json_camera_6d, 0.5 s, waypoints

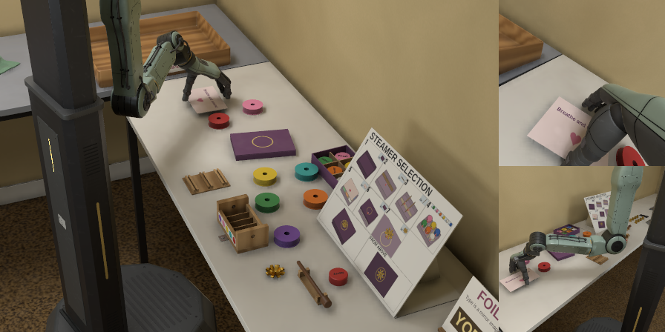R -152 -247 2817, -4 78 63, 94 -19 29, 115, tips 20 -13 148, 27 124 149, 6 126 150, -16 126 145. Base. Camera 1390, 0 -83 -55
{"arm": {"position": [-0.152, -0.247, 2.817], "rotation": [-0.346, -0.602, 0.720, 0.937, -0.192, 0.291], "gripper": 0.115, "thumb": [0.020, -0.013, 0.148], "index": [0.027, 0.124, 0.149], "middle": [0.006, 0.126, 0.150], "ring": [-0.016, 0.126, 0.145]}, "base": [0.000, 0.000, 0.000]}

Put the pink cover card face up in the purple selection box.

{"arm": {"position": [-0.152, -0.235, 2.826], "rotation": [-0.346, -0.605, 0.717, 0.937, -0.193, 0.290], "gripper": 0.115, "thumb": [0.020, -0.013, 0.148], "index": [0.027, 0.125, 0.150], "middle": [0.006, 0.126, 0.150], "ring": [-0.016, 0.127, 0.145]}, "base": [0.000, 0.000, 0.000]}
